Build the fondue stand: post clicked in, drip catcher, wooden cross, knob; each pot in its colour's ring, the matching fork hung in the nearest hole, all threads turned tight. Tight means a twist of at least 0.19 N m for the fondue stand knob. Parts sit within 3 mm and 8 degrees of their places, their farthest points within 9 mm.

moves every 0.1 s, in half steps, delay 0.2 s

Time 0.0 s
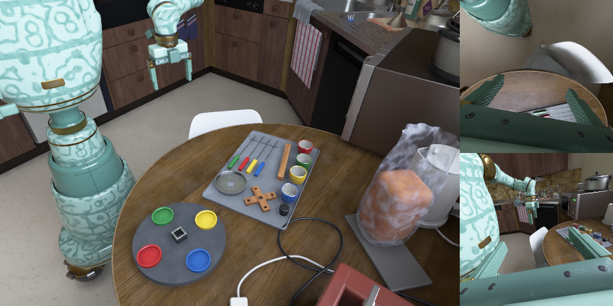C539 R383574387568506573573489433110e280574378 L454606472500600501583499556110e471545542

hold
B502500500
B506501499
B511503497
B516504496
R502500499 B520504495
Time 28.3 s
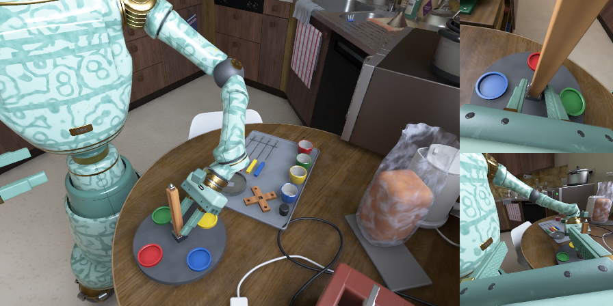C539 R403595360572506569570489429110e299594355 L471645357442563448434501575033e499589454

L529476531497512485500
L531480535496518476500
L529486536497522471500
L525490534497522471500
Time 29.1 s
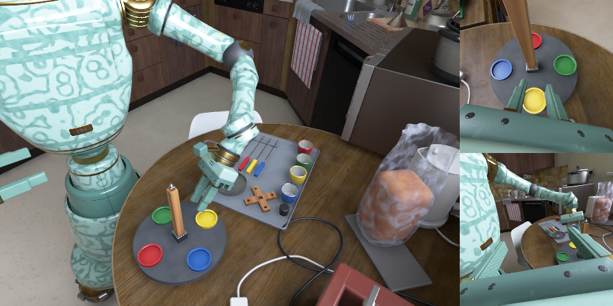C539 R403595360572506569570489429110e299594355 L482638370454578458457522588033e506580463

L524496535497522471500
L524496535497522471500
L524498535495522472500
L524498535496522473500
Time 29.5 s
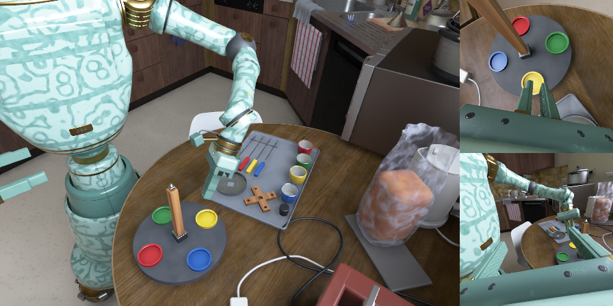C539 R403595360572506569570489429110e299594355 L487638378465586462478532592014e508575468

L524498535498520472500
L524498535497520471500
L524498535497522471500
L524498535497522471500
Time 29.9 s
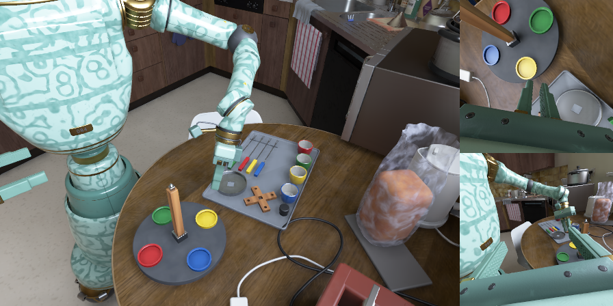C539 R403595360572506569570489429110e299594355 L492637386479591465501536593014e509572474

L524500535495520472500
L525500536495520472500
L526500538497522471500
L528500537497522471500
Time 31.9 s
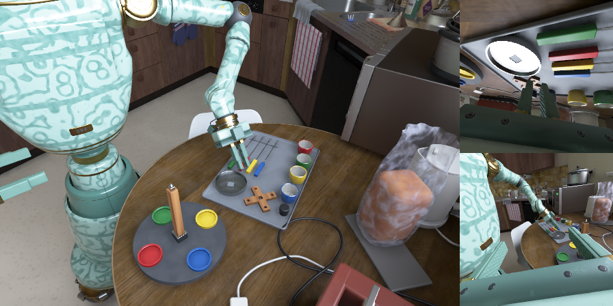C539 R403595360572506569570489429110e299594355 L514646414537577448583499556014e506561499

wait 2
L500506500
L503514501503498501500
L503522501
L503526498
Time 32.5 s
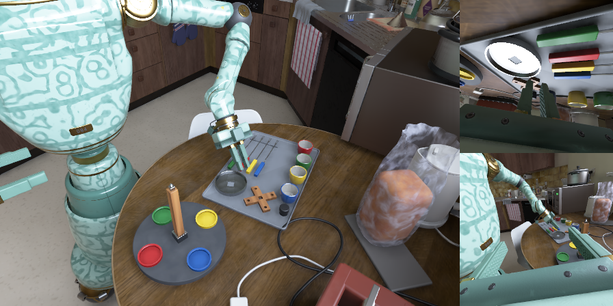C539 R403595360572506569570489429110e299594355 L514648414537577448582499557014e506562499

L502528496
L501524497
L500518500
L500510500
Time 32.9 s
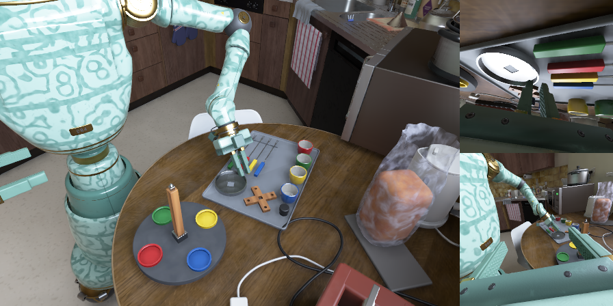C539 R403595360572506569570489429110e299594355 L515653413537578449582499557014e506566497

L500504500
hold
hold
L500498500500500500486
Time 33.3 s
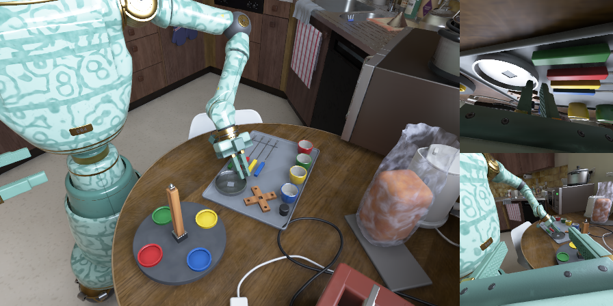C539 R403595360572506569570489429110e299594355 L515656413537578449582499557014e506568496

hold
hold
hold
hold
hold
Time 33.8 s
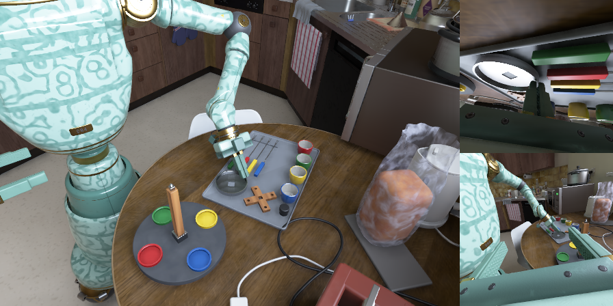C539 R403595360572506569570489429110e299594355 L515656413537578449582499557002e506568496

L497490499
L496478498
L492456491500506500500
L486436483500512500500
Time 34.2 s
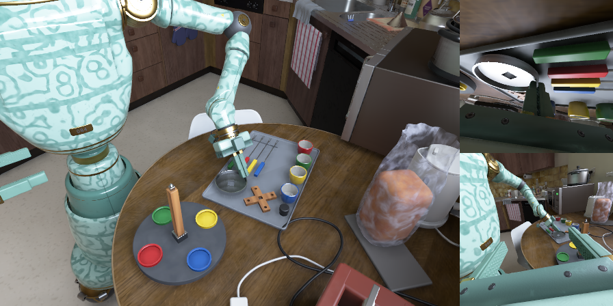C539 R403595360572506569570489429110e299594355 L514654413537578449582499557002e506567496

L475424471500516500500
L469420461500520500500
L464420454500522500500
L462422451498522501500
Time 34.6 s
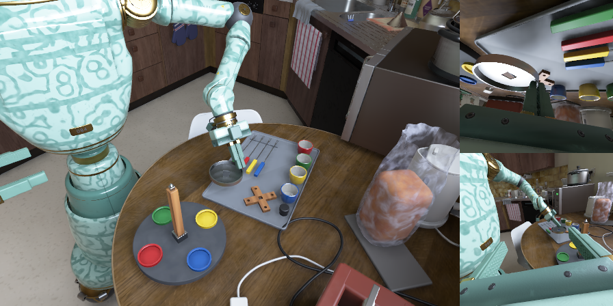C539 R403595360572506569570489429110e299594355 L510640408532578446587498549002e507561498

L460426452498522501500
L461424449500522500500
L461426447500522500500e512498468
L460430445498524501500
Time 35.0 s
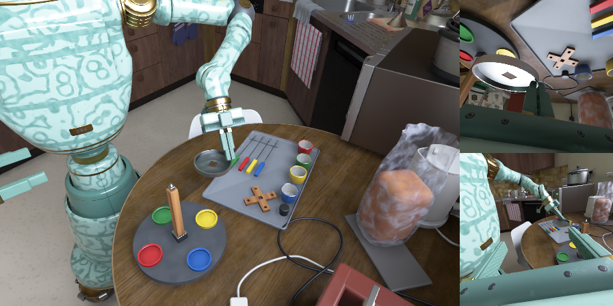C539 R403595360572506569570489429110e299594355 L501623397522578441594499533002e508558496

L459432440498524501500
L460436438500524500500
L463444431500522500500
L465454424500518500500
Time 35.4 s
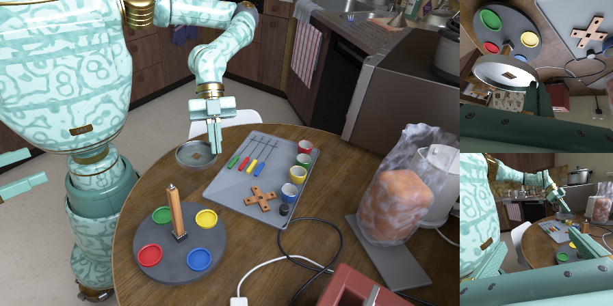C539 R403595360572506569570489429110e299594355 L493607384510578438599499516002e511559487

L471470418500518500500
L473486414498520501500
L479504423498520501500
L484516438498516501500
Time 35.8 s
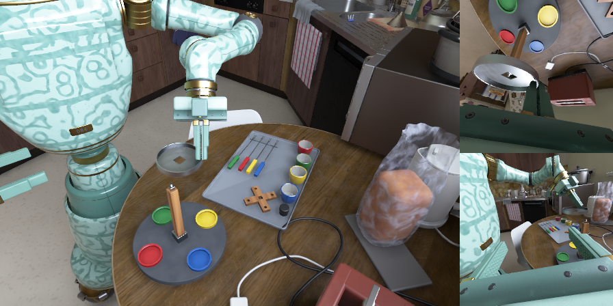C539 R403595360572506569570489429110e299594355 L485599366500578438600500500002e512562469

L491518462497510499500
L497516485
L501510497500502500500
L500504500
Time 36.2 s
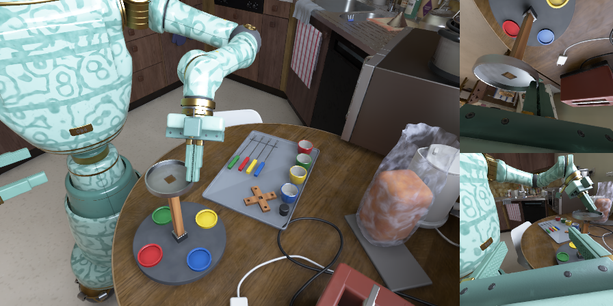C539 R403595360572506569570489429110e299594355 L482602355493578438599500489002e510566456

hold
hold
hold
L499502503
L499506503499500498500
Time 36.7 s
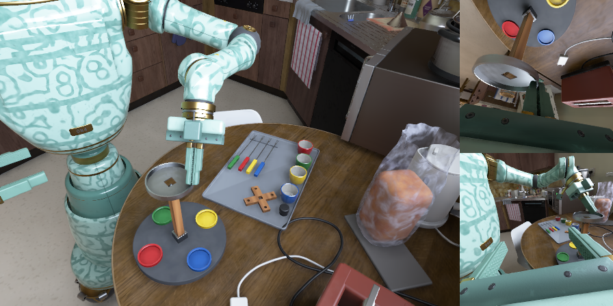C539 R403595360572506569570489429110e299594355 L482603354493578438599500488002e510567456

L498512501498502497500
L498516501498504497500
L500516500498502497500
L501516502
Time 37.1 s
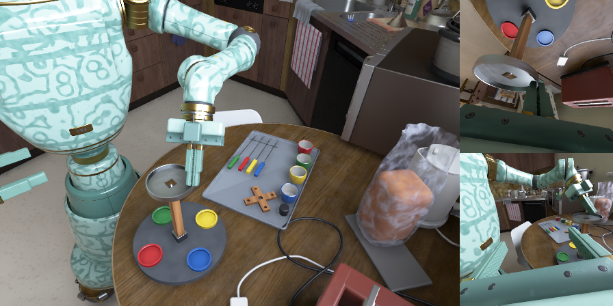C539 R403595360572506569570489429110e299594355 L482605354494578437599498488002e510568456

L499514503
L500510500
L500506500
L498504501
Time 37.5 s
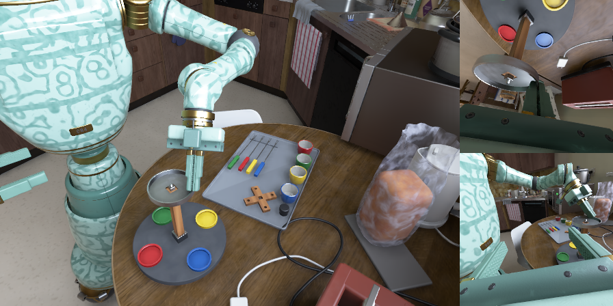C539 R403595360572506569570489429110e299594355 L482608355494577437599497487002e509570457

L499502503
hold
hold
hold
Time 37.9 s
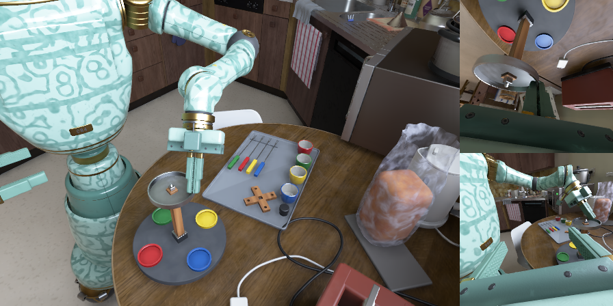C539 R403595360572506569570489429110e299594355 L482610354494577437599497487002e509571457

L498504501500502500500
L498510501
L500518500
L499528498501502497500
L497540499
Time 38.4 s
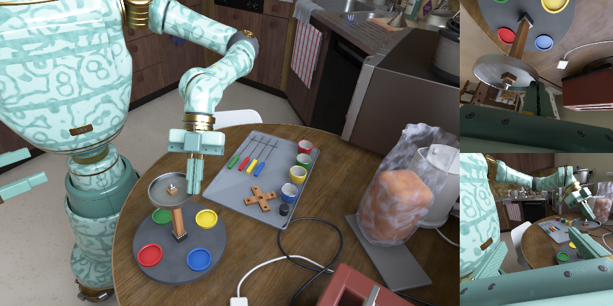C539 R403595360572506569570489429110e299594355 L482611355494577437599497486002e509571457

L498550501
L500560500
L500568500e490524500
L499572503
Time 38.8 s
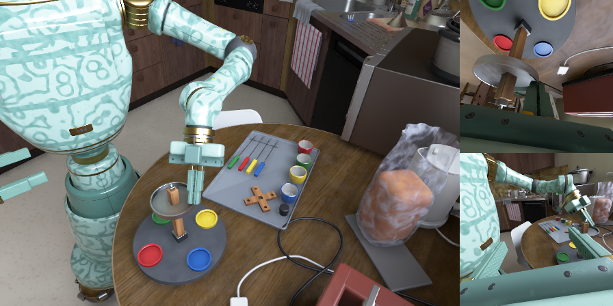C539 R403595360572506569570489429110e299594355 L482618354494578437599495485002e507575457

L499572503
L498564501
L499554503
L499540503
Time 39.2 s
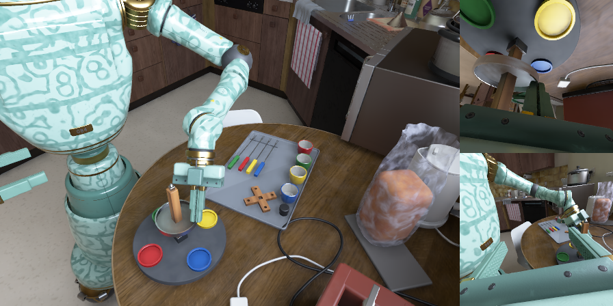C539 R403595360572506569570489429110e299595355 L483636354494578437599495485002e505581457

L500526500
L500514500
L500506500
L498502501
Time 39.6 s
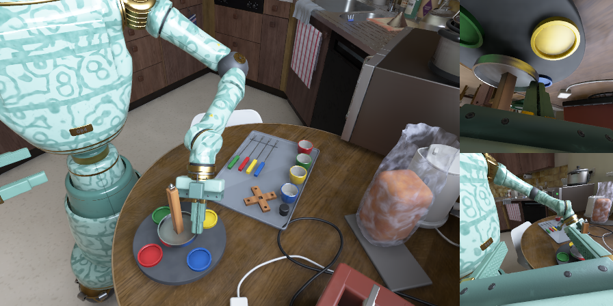C539 R403595360572506569570489429110e299595355 L483646354495578437599495485002e502586457

hold
hold
hold
L500500500500500500516
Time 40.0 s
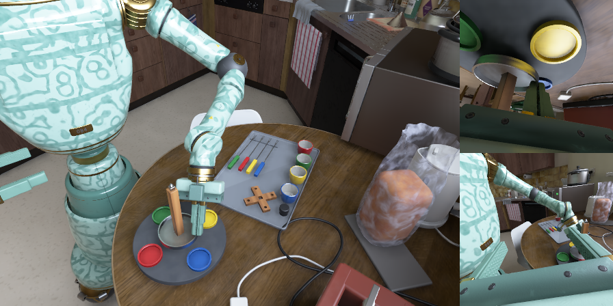C539 R403595360572506569570489429110e299595355 L483647354495578437599495485002e502586457

hold
hold
hold
L499494503
L500484507
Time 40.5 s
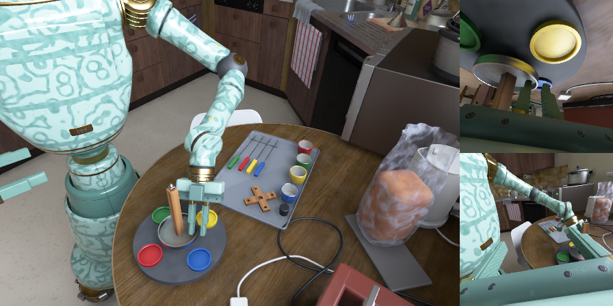C539 R403595360572506569570489429110e299595355 L483647354495578437599495485018e502586456

L507468514500496500500
L518452526498492501500
L532450544498488501500
L550460560498482501500
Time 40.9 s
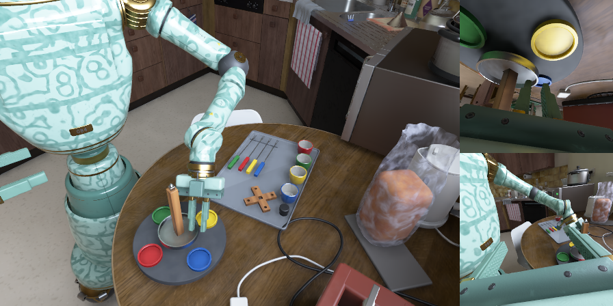C539 R403595360572506569570489429110e299595355 L483643356495578437599495487018e503585458

L564474570497478502500
L572488574497478502500
L576500576497480502518
L575506575497480502500
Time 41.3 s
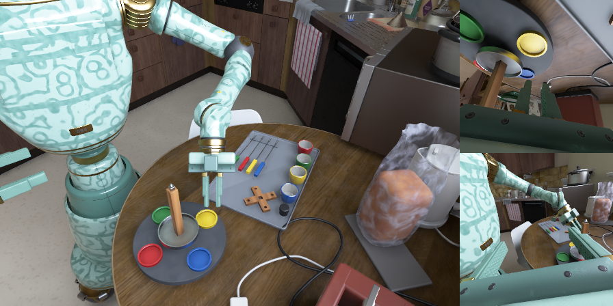C539 R403595360572506569570489429110e299595355 L494635368503576435600496500018e507577472

L573514576498478501500
L572522574498478501500
L564534565497478502500
L552544552497480502500
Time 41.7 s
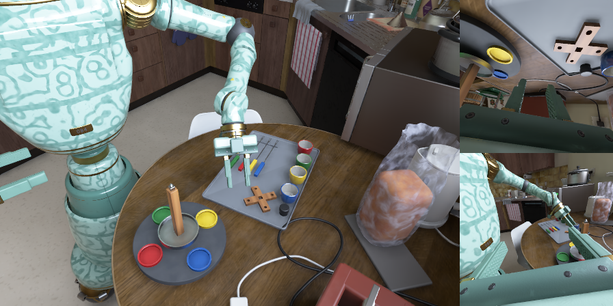C539 R403595360572506569570489429110e299595355 L510636385513575435599497516036e508569488

L536546536498484501500
L518536519
L507522507
hold
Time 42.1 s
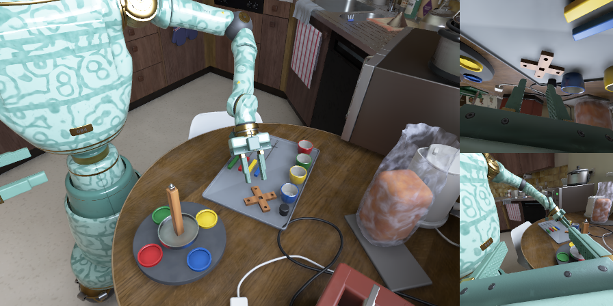C539 R403595360572506569570489429110e299595355 L522644397521574436595499530036e506568494

L500502500
hold
hold
hold
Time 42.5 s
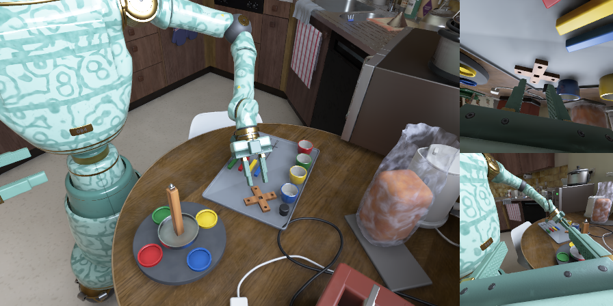C539 R403595360572506569570489429110e299595355 L523648398522574436595499531036e506569494

L500504500500498500500
L499510498
L501518497e500508490
L501526497
L501526497
L499524498
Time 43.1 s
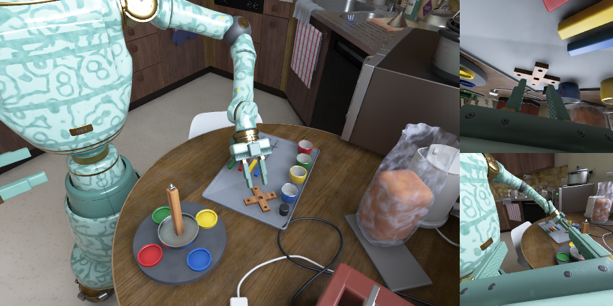C539 R403595360572506569570489429110e299595355 L523650398522574436595499532036e506571493

L502516499
L502508499
L499504498
hold
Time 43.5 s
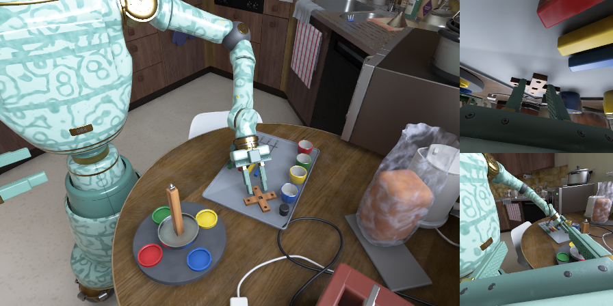C539 R403595360572506569570489429110e299595355 L524655397522574436595499532036e505574491

hold
L501498502500500500464
hold
L500498500
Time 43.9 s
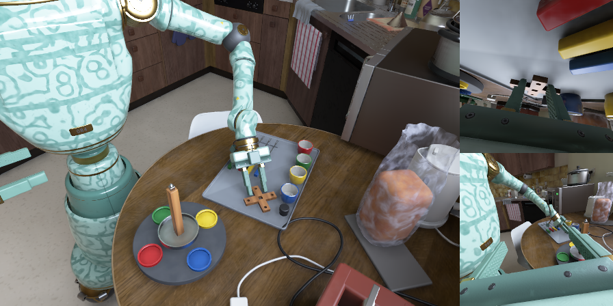C539 R403595360572506569570489429110e299594355 L523656397522574436595499532036e505575491

hold
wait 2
L498490501500502500500
L497476499500504500500
L491458494500510500500
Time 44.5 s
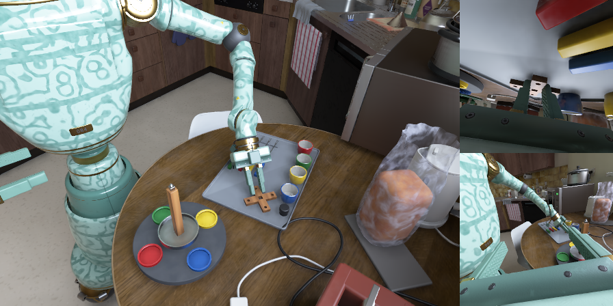C539 R403595360572506569570489429110e299594355 L524656397522574436595499532021e505574491

L482442488500516500500
L472436480498524501500
L466436475498530501500
L460434469500534500500
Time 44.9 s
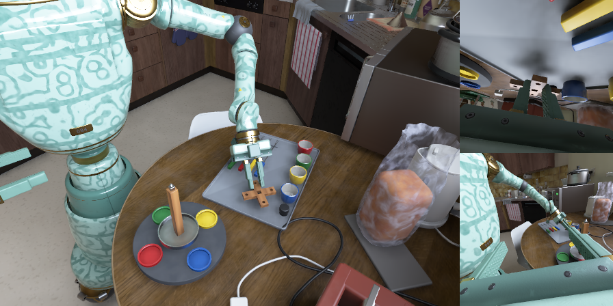C539 R403595360572506569570489429110e299595355 L521647395518574435597499525021e507568492

L455434465500534500500
L453434467500534500500
L452432465500534500500
L450434466501536502500
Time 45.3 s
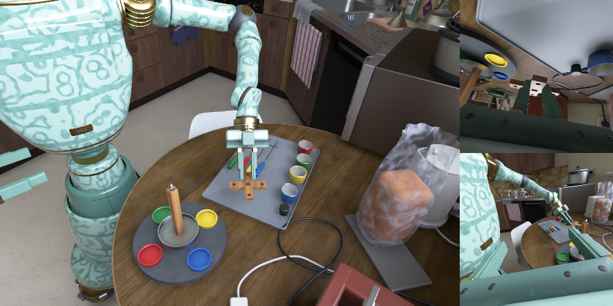C539 R403595360572506569570489429110e299595355 L513633389501574432600499501021e509561490

L453438467501536502500
L454442468498534501500
L458448470498532501500
L459450472500534500500
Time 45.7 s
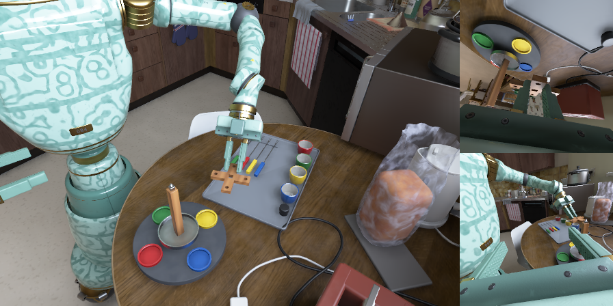C539 R403595360572506569570489429110e299595355 L502618381483574435597500474021e511559486

L460454474500532500500
L457454469500528500500
L449456464500526500500
L442462457500526500500
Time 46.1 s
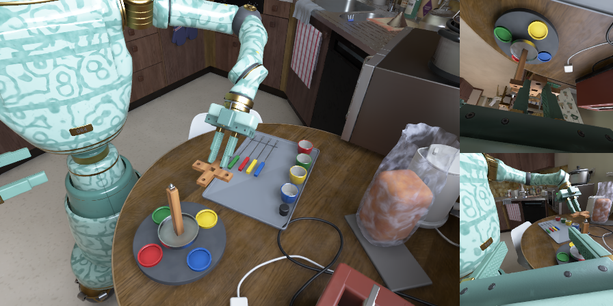C539 R403595360572506569570489429110e299595355 L493607374467574441587500451021e512560478

L441472456500528500500
L445494462498528501500
L456514472498524501500
L474518484500516500500
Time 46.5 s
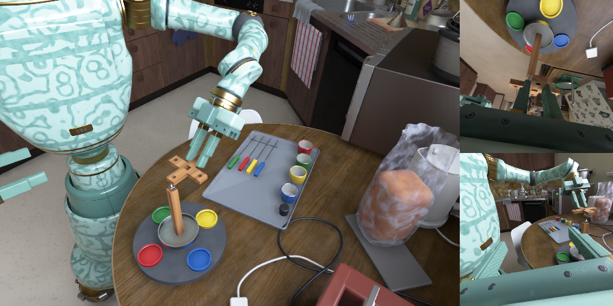C539 R403595360572506569570489429110e299594355 L481599365455574450575500433021e512561464

L488516493500508500500
L496510498
hold
hold
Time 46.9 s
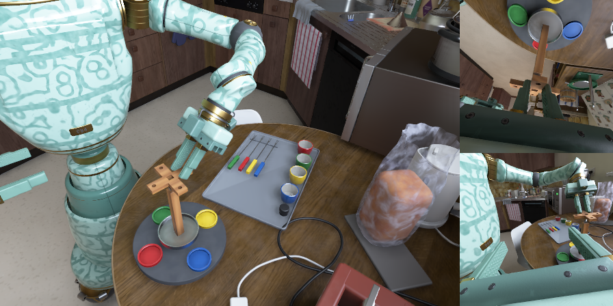C539 R403595360572506569570489429110e299594355 L474603361448573456565500424021e511564456

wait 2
L498502501
L498508501
L499514503502500499500
L501516502502498499500
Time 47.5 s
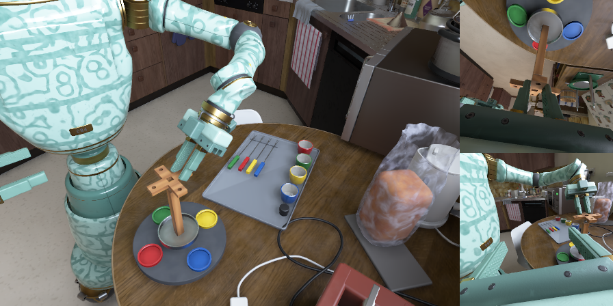C539 R403595360572506569570489429110e299594355 L474603360448573456565500424021e511564456

L500514500
L498514501
L498510501
L500506500
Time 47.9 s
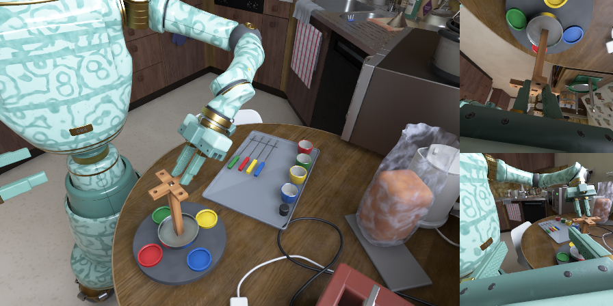C539 R403595360572506569570489429110e299594355 L474607361449574456566500425021e510566456

hold
hold
L500500500500500500515
hold
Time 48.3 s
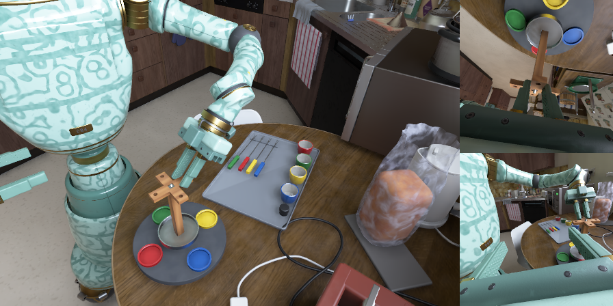C539 R403595360572506569570489429110e299594355 L474608361449574456566500425021e510567456

hold
hold
L502496503
L507488507
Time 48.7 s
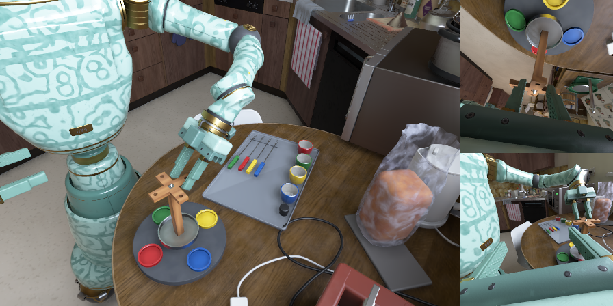C539 R403595360572506569570489429110e299595355 L474608360449574456566500425036e510567456

L519480514502498499500
L533474521506492498500
L547478526512484497500
L556488525515478494500e509468520
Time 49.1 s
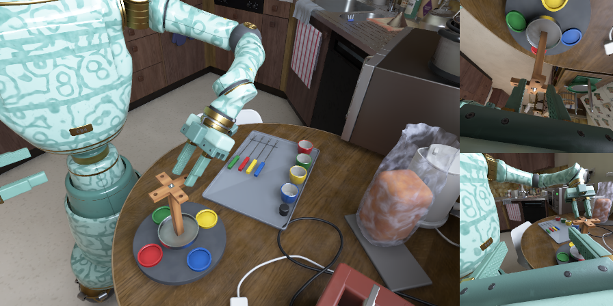C539 R403595360572506569570489429110e299595355 L476606362450574456566500425036e511565458

L561504522520474494500
L565516517522472493500
L566526515522470493500
L571534515520470494500
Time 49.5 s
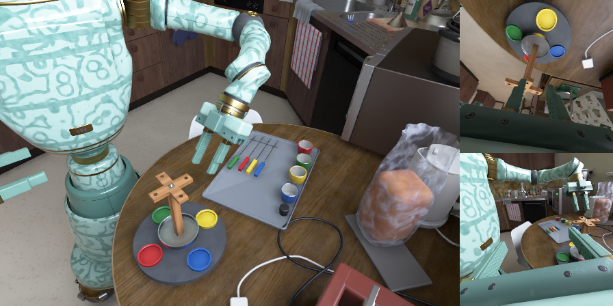C539 R403595360572506569570489429110e299594355 L488604367459581457577506437036e513559462

L574540517519472492500
L572542517520472491500
L569544516522472493500
L563544515520472494500
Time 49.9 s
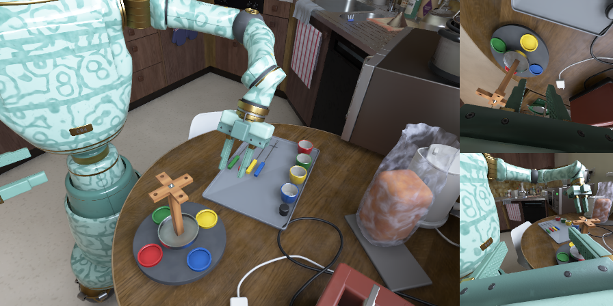C539 R403595360572506569570489429110e299595355 L504611371472589463590510457036e513558463

L561544514519472492500
L561544514520472491500
L559546516520472491500
L556548515520472491500
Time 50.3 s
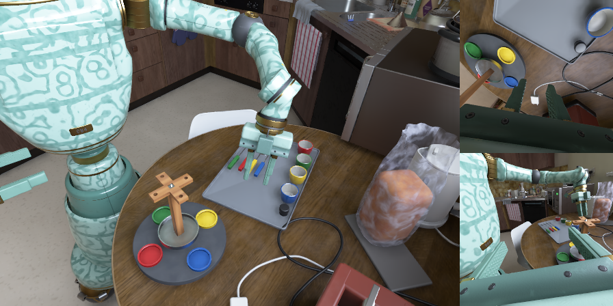C539 R403595360572506569570489429110e299594355 L517620374482594471597511476036e512560459

L553548514519472492500
L548548513520472494500
L539552512519472492500
L531556510519474492500
